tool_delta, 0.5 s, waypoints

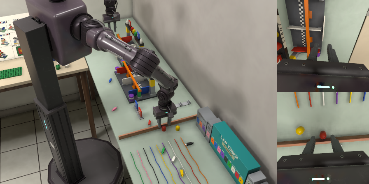R 103 1137 1090, 0 100 0, -95 0 -32, 43. L -206 991 1850, 0 100 0, -95 0 -32, 25. Base. Camera 1963, -2 64 77, 100 3 0

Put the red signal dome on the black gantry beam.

R499499532500500499500 L500500500 B500500500
